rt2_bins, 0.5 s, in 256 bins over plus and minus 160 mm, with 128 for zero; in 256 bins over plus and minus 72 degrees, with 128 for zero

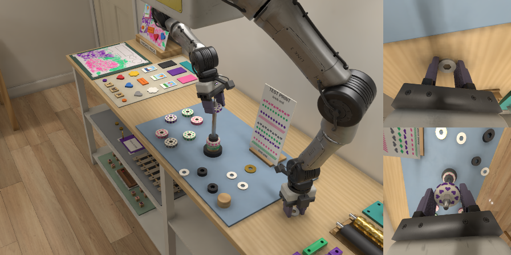R -106 -1 1015, -8 26 -96, 95 30 0, 51. L -145 381 813, 0 0 -100, -94 34 0, 35. Camera 592 902 1737, -45 -68 -58, -83 55 0

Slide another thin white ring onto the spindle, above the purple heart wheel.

0 128 126 110 162 138 130 125 128 127 136 128 128 128 167
